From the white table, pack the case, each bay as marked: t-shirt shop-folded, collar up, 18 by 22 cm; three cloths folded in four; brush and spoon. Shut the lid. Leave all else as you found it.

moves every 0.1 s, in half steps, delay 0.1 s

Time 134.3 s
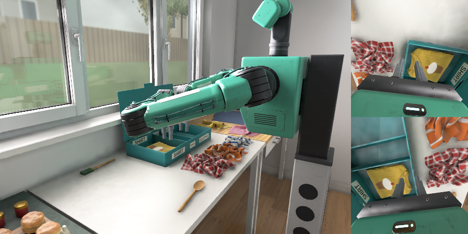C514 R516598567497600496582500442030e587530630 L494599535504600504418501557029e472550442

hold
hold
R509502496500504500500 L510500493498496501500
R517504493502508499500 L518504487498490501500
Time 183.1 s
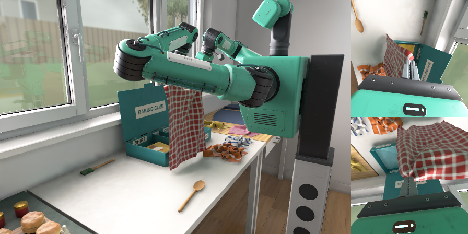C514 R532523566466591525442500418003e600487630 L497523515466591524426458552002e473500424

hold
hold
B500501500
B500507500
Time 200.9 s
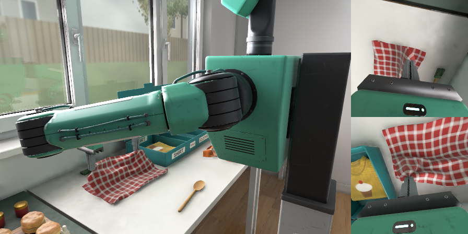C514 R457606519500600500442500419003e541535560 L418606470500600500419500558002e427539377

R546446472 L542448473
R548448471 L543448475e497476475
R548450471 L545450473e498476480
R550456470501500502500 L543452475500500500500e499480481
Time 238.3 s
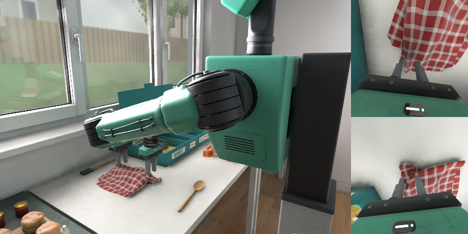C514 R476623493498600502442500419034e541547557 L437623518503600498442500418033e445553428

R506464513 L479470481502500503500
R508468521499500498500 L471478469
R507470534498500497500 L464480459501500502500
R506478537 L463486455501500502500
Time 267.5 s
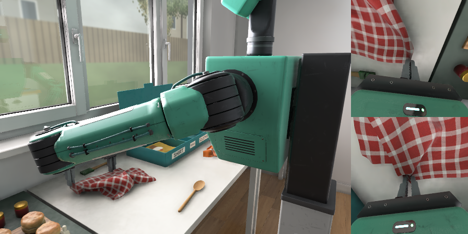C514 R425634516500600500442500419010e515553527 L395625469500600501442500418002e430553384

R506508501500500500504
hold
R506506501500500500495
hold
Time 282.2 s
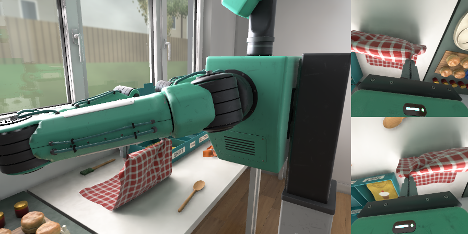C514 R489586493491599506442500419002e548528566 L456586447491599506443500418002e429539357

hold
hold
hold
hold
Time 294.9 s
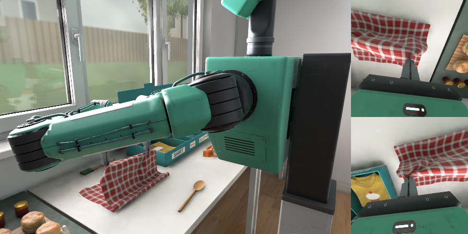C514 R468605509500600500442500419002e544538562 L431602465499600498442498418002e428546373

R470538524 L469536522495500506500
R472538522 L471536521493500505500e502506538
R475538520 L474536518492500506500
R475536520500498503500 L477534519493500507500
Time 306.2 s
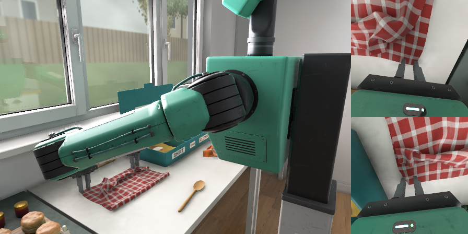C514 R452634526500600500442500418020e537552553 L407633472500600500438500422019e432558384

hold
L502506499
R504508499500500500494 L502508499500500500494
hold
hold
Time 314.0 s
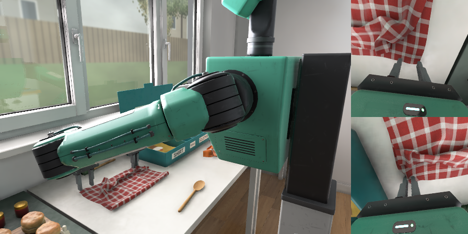C514 R452634526500600500442500418010e538552553 L409630473500600500435500424041e432557385

L510500508499504498500
L509498506499504498500
L505498504
hold
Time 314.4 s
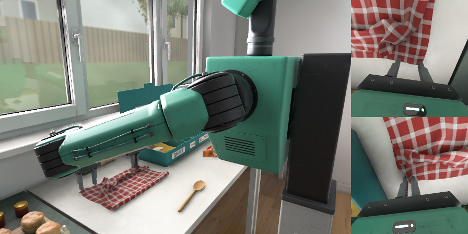C514 R452634526500600500442500418010e538552553 L410631475501600500433500426049e432557386

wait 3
L498498497
L493498493500498503500
L490500492
L493504493500498500500
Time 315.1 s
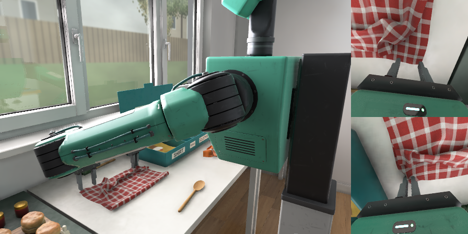C514 R452634526500600500442500418010e538552553 L409631474499600500433499425049e432557385

L497510495
L499512498
hold
hold
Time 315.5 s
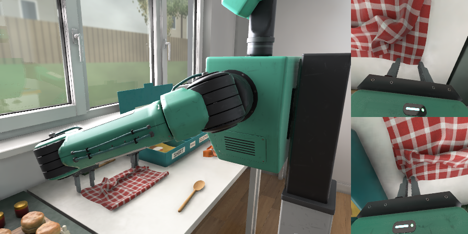C514 R452634526500600500442500418010e538552553 L408633473500600500434500425049e432558385

hold
L502500499
L502504499
L500508500
L501508502
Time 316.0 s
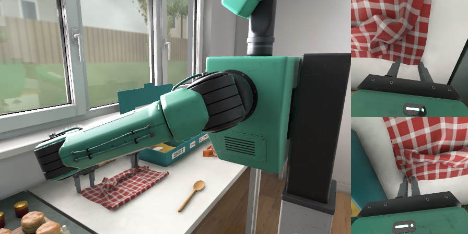C514 R452634526500600500442500418010e538552553 L408633473500600500434500425049e432558385

L502510499501500502497
hold
L502508499
hold
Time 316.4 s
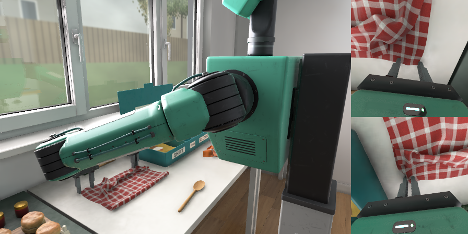C514 R452634526500600500442500418010e538553553 L408633473499600500434500425047e432558385

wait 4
L502506499
hold
L502508499500500500496
L503508500
L504508502498500501495
L505506504
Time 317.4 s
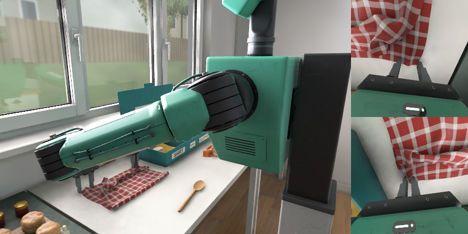C514 R452634526500600500442500418010e538553553 L408633473499600500434500425039e432558385

L505508504500500500497
hold
L506508501500500500495
L507506503
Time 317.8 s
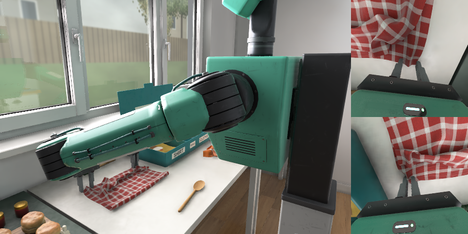C514 R452634526500600500442500418010e538553553 L408633474500600500434500425031e432558386

L507508503500500500496
hold
L504508502498500501496
L505508504
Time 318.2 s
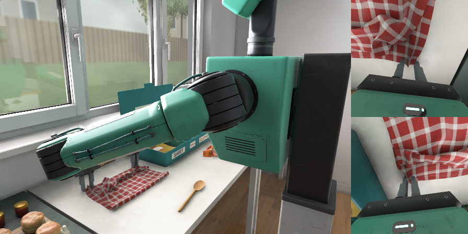C514 R452634526500600500442500418010e538553553 L409633475499600501434500425023e432559387

L507508503500500500496
hold
L506506501500500500496
L507508503
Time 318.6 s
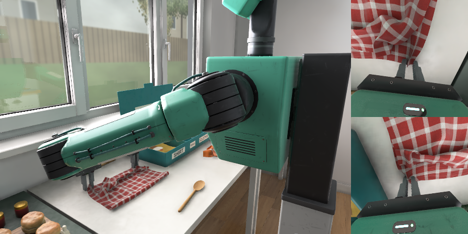C514 R452634526500600500442500418010e538553553 L410633475499600500434500425016e433559387

L504508502499500498495
L505508504
L505508504498498501497
L507508503
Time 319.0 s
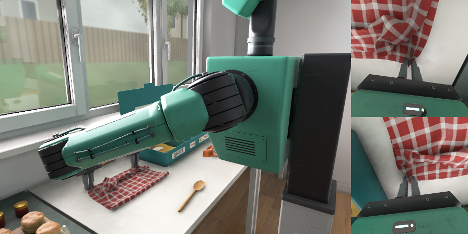C514 R452634526500600500442500418010e538553553 L410633476500600500434500425008e433559388

L507508503500500500497
L507506503
hold
L504508502
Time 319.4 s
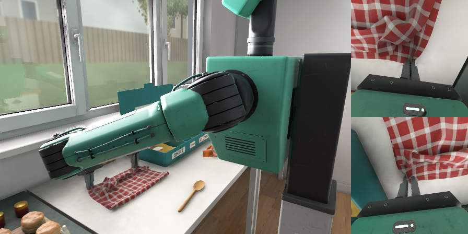C514 R452634526500600500442500418010e538553553 L411633477500600500434500425003e433559388

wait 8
L504506499
hold
L502508499
hold
hold
hold
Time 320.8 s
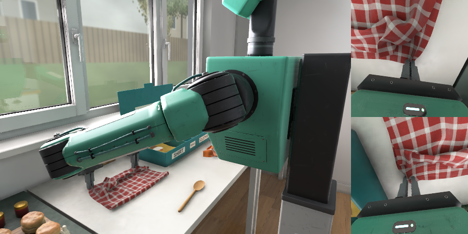C514 R452634526500600500442500418010e538553553 L411633477500600500434500425003e433559389

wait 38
R504502499 L503500498
R503494498 L503492498500498500500
R500484497 L505480497
R502474496 L506470498501496502500
R502468496 L505464497502494503500
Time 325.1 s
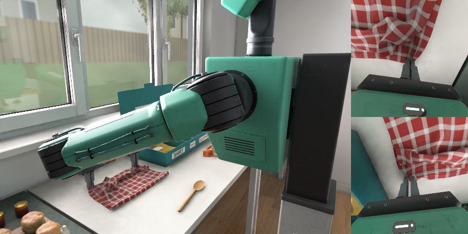C514 R452631525500600500442500418003e538551554 L412631477500600500435500424003e432558387

R499460498502502503500 L507460495502494503500
R498456497503500505500 L507458495502494503500
R499456498503500505500 L507458495503494505500
R499462498503500505500 L504462495503494505500
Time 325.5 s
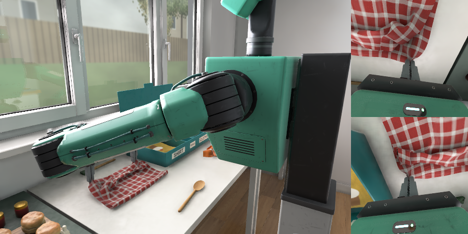C514 R451624525498600501442500418003e538548556 L412624476497600501438500421003e431556384

R499468498 L504468495502494503500
R500476497502500503500e497484502 L503476498502496503500
R500480497 L503482498
R502488499 L503490498
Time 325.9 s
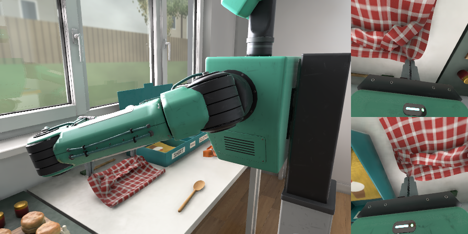C514 R451617525495600504442500419003e539543557 L413617475494600504442500419003e430553381

L502494499
hold
hold
hold
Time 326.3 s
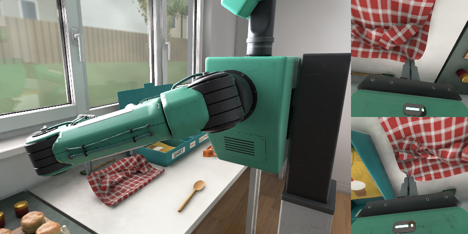C514 R450616525495600504442500419003e539543557 L413616475494600504442500419003e430553381

hold
L503500498
R502500499
hold
hold
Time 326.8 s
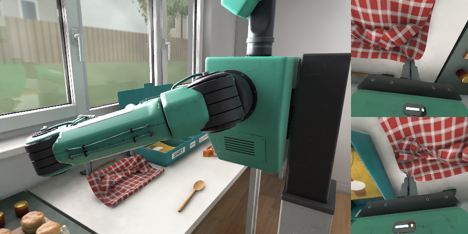C514 R450616525495600504442500419003e539543557 L413616475494600504442500419003e430553381

R502498499
hold
R503492498501500502500 L503492498501498502500
R505480497502500503500 L507480495e497488495
R507470495502500503500 L508472494502500503500
R508468494502500503500 L508468494503500505500
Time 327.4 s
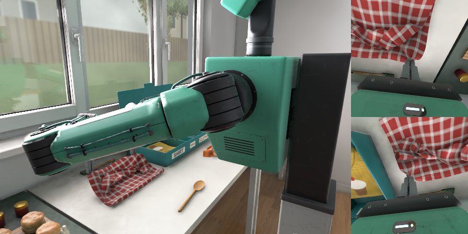C514 R451613524493600505442500419003e540542558 L414613474493600505442500419003e429551379

R508466494503500505500 L510466493503500505500
R507462493503500505500 L510462493502500503500
R507458493503500505500 L510460493503500505500
R508456494503500505500 L510456493503500505500
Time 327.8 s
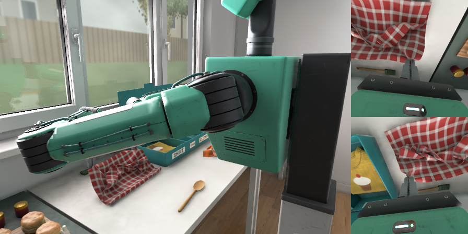C514 R452605523490599508442500419003e541538560 L415605473489599507442500418003e428548376

R508450494505500507500 L511450492505500504500
R507444493505500507500e502468506 L511444492506500505500
R507440493505500507500 L510440490506500508500
R507436493506500508500 L509434491506500508500e495470489
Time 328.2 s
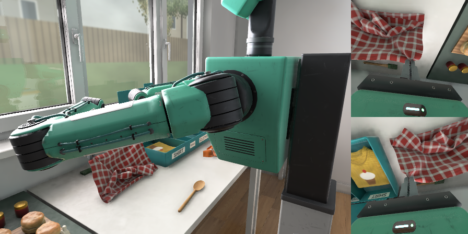C514 R453593521485598511442500419003e543532562 L417593471484598512442500419003e428544372

R508432494506500508500 L508432494506500508500e494468492
R508426497506500508500 L507428495506500508500e495470493
R505422497507500510500 L507422495507498510500
R503418498508500511500 L505418497507498510500
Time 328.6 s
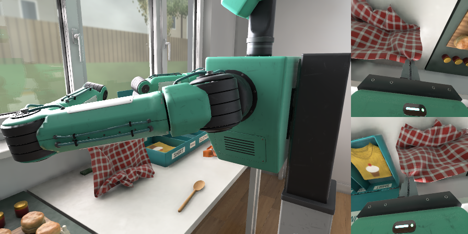C514 R454577520478596516442500419003e544524564 L418578470478596516442501418003e427537369

R503418498508500511500 L502418496507500510500
R503416498508500511500 L500416497508500511500
R503416498508500511500e504454499 L500416497509500513500
R503416500510500510500 L502418499508500511500e497462500
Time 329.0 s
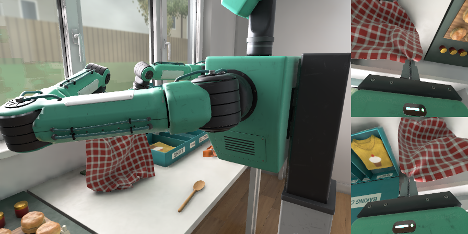C514 R455560520469593522442500419003e546515564 L418560469470593522443501418003e426530367

R501416502510500510500 L500416500508500511500
R500420500507500510500 L500418500508500511500
R498424501507500510500 L500424503507500510500
R497430502507500510500e502466496 L496430505504500509500
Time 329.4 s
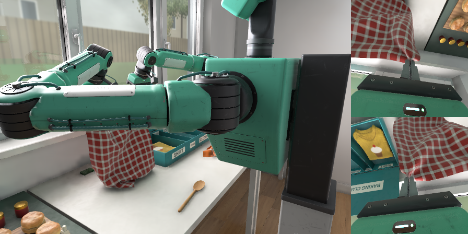C514 R454542520463589527442500419003e547506563 L418543469462589527442501418003e426523367

R493434507506500508500e501464494 L493432507506500508500
R491440509505500507500 L491438509506500508500
R489444508505500507500 L489446508505500507500
R487448509505500507500 L487450509505500507500
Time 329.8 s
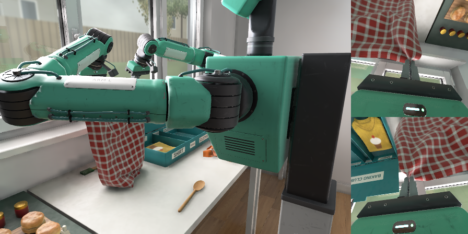C514 R452529522458585531442500419003e547499562 L416529471458585531442501418003e426517369

R488454511505500507500 L487454509505500507500
R490458510505500507500 L490456510503500505500
R491462509503500505500 L490462510503500505500
R491464509503500505500 L490464510503500505500
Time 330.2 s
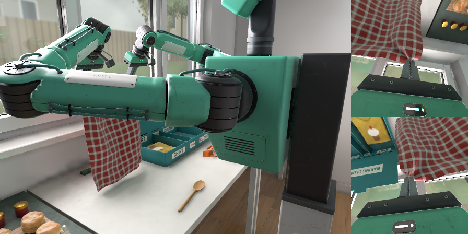C514 R449520524454583533442501419003e547496561 L412520473454583533442501418003e426513371

R490468507 L490468507503500505500
R490470507502500503500e498486494 L492470506
R495478506502500503500 L495476506502500503500
R501488502
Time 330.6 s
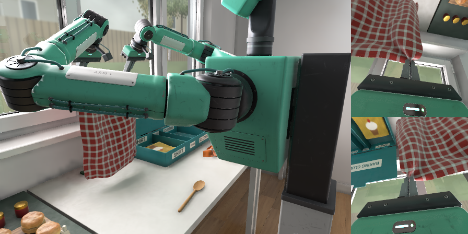C514 R446514526452581535442501419003e546493559 L410514475452581535442501418003e426511373

R503496500 L503496500
hold
hold
hold
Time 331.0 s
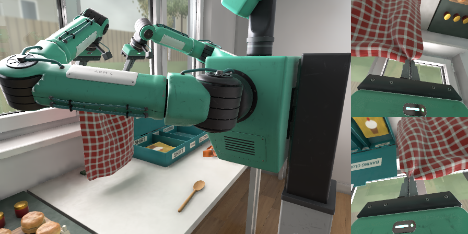C514 R446514526452581535442501419003e546493559 L410514475452581535442501418003e426511373

hold
hold
hold
hold
